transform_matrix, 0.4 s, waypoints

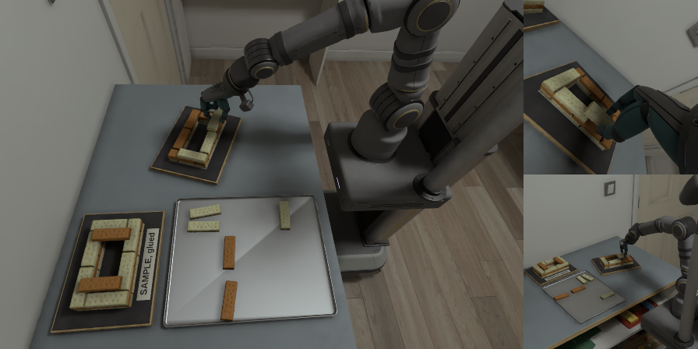R 526 -10 88, 2 0 -100, 96 -28 2, 11, tips 13 22 104, 13 54 105, 6 38 53. Base. Camera 472 525 631, -9 -54 -83, -100 7 6
matrix: 0.276 0.961 0.017 0.526 0.961 -0.276 -0.001 -0.010 0.004 0.017 -1.000 0.088; gripper: 0.011; thumb: 0.013 0.022 0.104; index: 0.013 0.054 0.105; middle: 0.006 0.038 0.053
base: 0.000 0.000 0.000

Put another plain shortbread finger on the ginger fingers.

matrix: 0.286 0.958 0.015 0.523 0.958 -0.286 -0.002 -0.035 0.002 0.015 -1.000 0.072; gripper: 0.000; thumb: 0.014 0.030 0.102; index: 0.014 0.047 0.103
